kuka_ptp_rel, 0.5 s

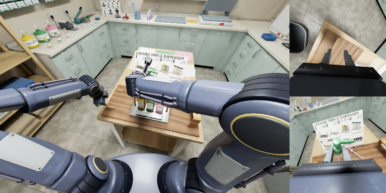R joints -65 28 -21 103 -76 55 109, 510 -11 306, 85 -22 -48, -31 -94 -12, 27. L joints 43 17 50 114 -52 48 -43, 456 267 143, 33 5 -94, 92 23 33, 40. Torso joints 524. Base. Camera 49 2 674, 64 1 -77, 1 -100 0

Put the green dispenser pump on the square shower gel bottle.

R: PTP_REL {A1 -3.50, A2 -5.55, A3 -0.85, A4 10.94, A5 -9.29, A6 1.07, A7 2.04}
R: GRIP(0.0)
L: PTP_REL {A1 -0.07, A2 0.11, A3 -0.04, A4 -0.08, A5 -0.07, A6 0.06, A7 0.04}
